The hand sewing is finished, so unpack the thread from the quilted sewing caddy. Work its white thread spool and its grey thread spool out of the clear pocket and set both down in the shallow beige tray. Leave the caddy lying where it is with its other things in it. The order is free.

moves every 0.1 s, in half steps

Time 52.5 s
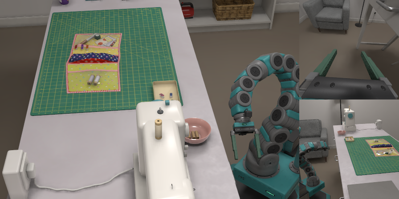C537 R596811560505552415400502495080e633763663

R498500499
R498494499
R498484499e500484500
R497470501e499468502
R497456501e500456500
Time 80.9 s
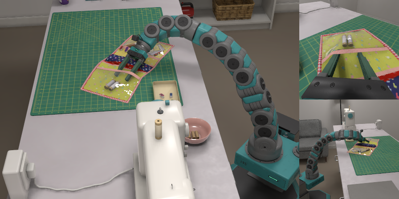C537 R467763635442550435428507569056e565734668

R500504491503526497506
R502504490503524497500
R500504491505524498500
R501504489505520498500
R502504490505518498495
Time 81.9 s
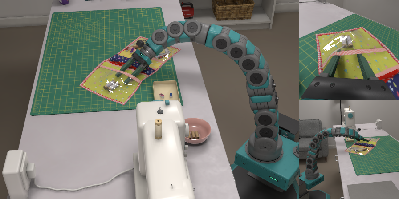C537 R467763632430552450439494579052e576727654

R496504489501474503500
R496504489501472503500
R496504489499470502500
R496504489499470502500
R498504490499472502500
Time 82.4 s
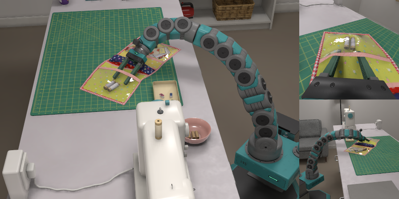C537 R466763630445550433421494561052e565734664

R500504491501482503500
hold
R502504496
R502504496503498499500
hold
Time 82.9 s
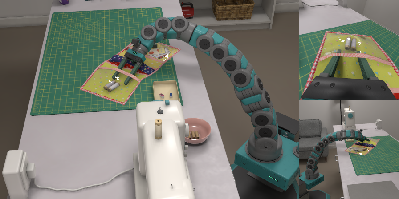C537 R465763629448550431418494557052e561736667

hold
R502504496494498489500
R499504497488500479500
R495500496491514485500
R495502491498528495503
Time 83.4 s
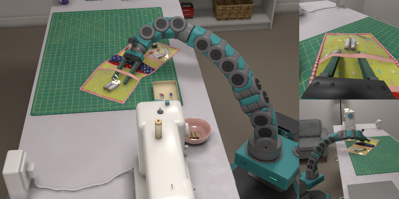C537 R465763629448550431422506563052e559737667

R496504489501534498500
R495504491502534496506
R494504493504534495500e538470436
R494504493504534495500
R494504493502534496500
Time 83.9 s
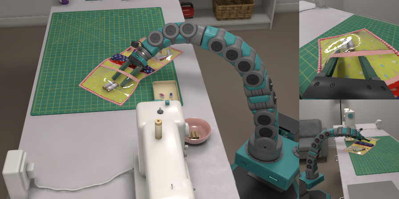C537 R463763627431552449443506582058e571729653

R494504493502530496500
R496504494503518497500
hold
hold
hold
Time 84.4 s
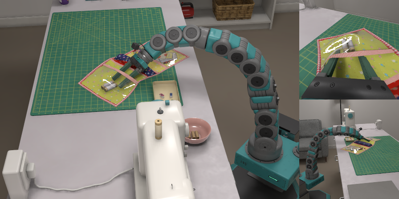C537 R462763626425552459455505589058e575727645

hold
hold
hold
R501504498512502503497
R501504498521500507500
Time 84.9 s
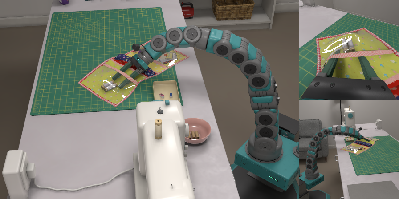C537 R462763626424553461455501589058e576727644

R498500495515488507500
R495502491505474504500
R494504493501468503500
R493504492499466502503
R493502492499466502500
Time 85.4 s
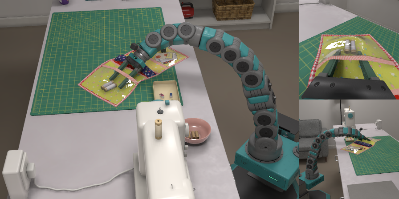C537 R461763624433551446435495576055e569730652

R495502491499466502500
R493502490501466503500
R494502493499470502500
R495504496499482502500
hold
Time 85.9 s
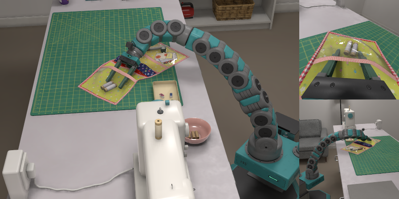C537 R460763623447550432419495559058e557737662

hold
R500504500493498490496
R498504499489500482492
R495502497491512485500
R494502495498524495492
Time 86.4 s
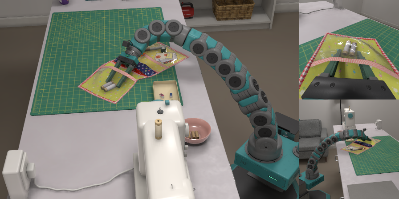C537 R458763623447550432423505564049e554739663

R495502491501530498500
R493502492502534496503
R492504494502536496500
R493504497502534496500
R497504497502522496500
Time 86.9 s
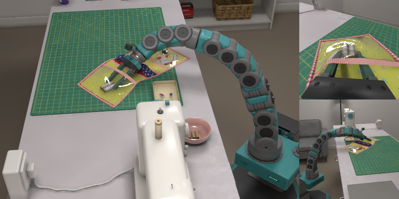C537 R457763622430550449444506582049e566731651

hold
hold
hold
hold
hold
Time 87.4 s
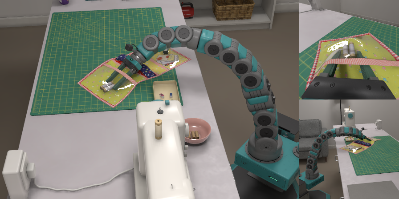C537 R457763621429551451446506584052e567730649

R500502500513502506497
R500502500525500514494
R501500494517492510500
R501500494506484505490
R497502497503480503500
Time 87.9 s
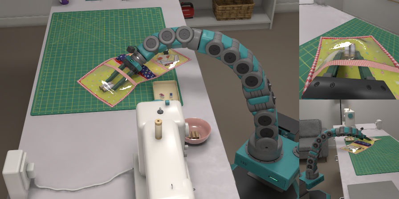C537 R456763621428550453442492581042e568730648

R498502495502480501490
R501502494502488501490
R504500495504496502490
R505500494504498502490
R505502494504498502490
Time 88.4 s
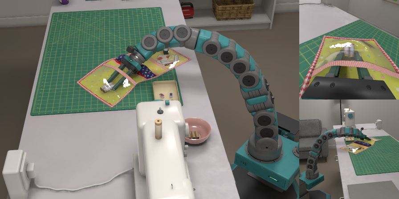C537 R456763620432550447435490575035e565731651

R504502495
hold
hold
R510500507503502499500
R517498515503502497500
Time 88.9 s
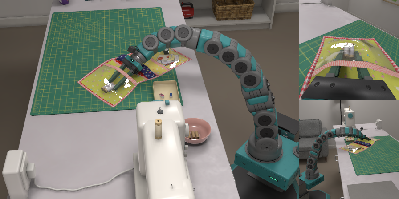C537 R458763620431550447435490575035e567731651

R525496522504502495500
R529498529504502495500
R535498529504502495500
R535496529e527486504
R534496531503502497500e526488505
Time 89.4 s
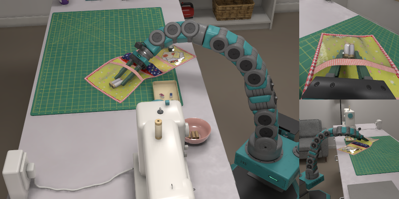C537 R466762628432553450436489576035e573728653

R530498529e524492509
R520496518
hold
R500498500
hold
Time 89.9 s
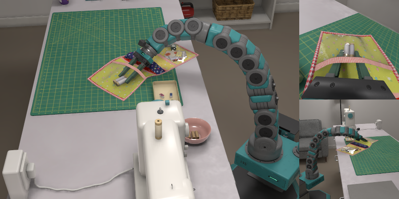C537 R469762631432554451436489576035e577727654

hold
hold
hold
R502500501488500492500
R502502501475500486500
R501502503470500484500
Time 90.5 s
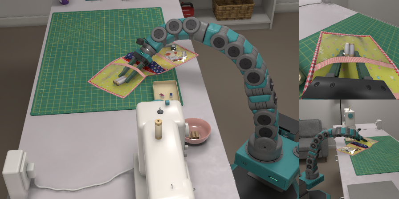C537 R469763632435553445436503577035e575728658

R500502500472498485500
R497500497482486492500
R495500491495474497500
R491502491498468499500
R493502490500468500500
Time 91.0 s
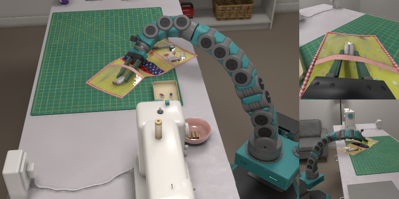C537 R468762631450550429424514563035e563735668

R499504493507480508500
R503504495512492517500
R503502493515498520500
R504500495517500521500
R503498497518500519500
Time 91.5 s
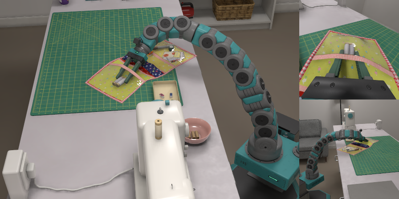C537 R468763630446550432420494559035e564735667

R503500497516502518500
R499500497510514511500
R497502497505526503500
R495502497504532500500
R495502497503534499500
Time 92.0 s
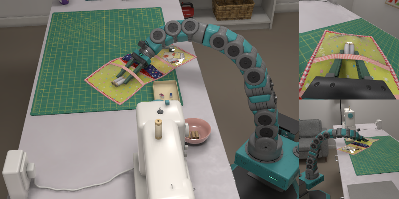C537 R467762630432549446432486572035e574729659

R495502496502536501500
R495502496502536501500
R496502498503534499500
R495504497503534499500
R496502498503534499500
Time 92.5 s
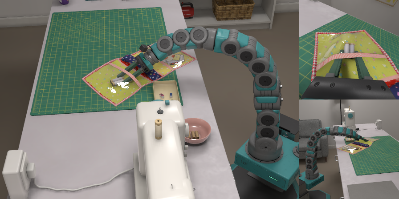C537 R466762630419549467456486589035e583725643

R496502498501532498500
R496502500491522496500
R497502501481508493500
R499502502477502492500
R499500502475500493505
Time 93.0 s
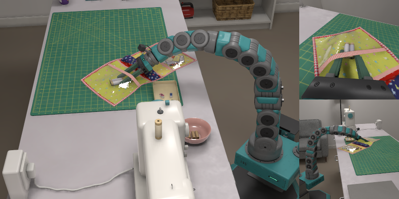C537 R466763630418550474470500595035e584725636

R499498502475500493500
R500498500477496492492
R498500495487484494500
R496502494495470497500
R495502496496464498500
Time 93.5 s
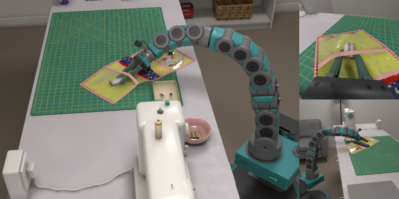C537 R465762629425550456457514589035e579726648

R495502496498462499500
R494502493500460500500
R495502496497462501500
R496502494497462501500
R496502494498464499500
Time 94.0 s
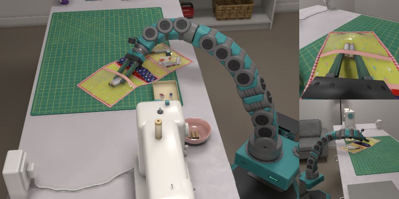C537 R464762629445550433429514569035e564734663

R497502497498478499500
R501502498
R502502496500498500500
hold
hold
hold
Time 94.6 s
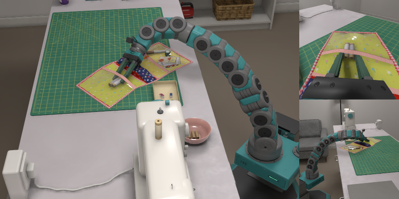C537 R464762629449549429425514564035e559737667

R502504496507500508500
R502504496515500516500
R502502496518500517500
R502500496518500517500
R503500497518500519500
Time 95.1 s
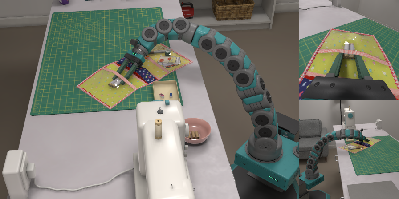C537 R464763628443550435424497565035e564734663

R503498497516502518500
R501500498513514510500
R498502499507526503500e540474446
R498502499503534499500
R499502502503536499500
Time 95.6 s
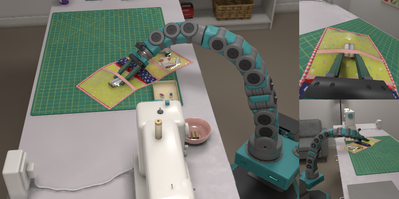C537 R464762628429549449436486576035e574728653

R496502500503536499500
R497502501503536499500
R497502501504536500500
R497502501500532500500
R497502501491520496500
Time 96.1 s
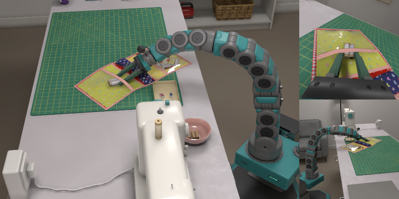C537 R464762629417549474463486592035e582725636

R497502501484508492500
R497500501477502492500
R497498501476500491505
R500500500476500491500
R500500500477498492500
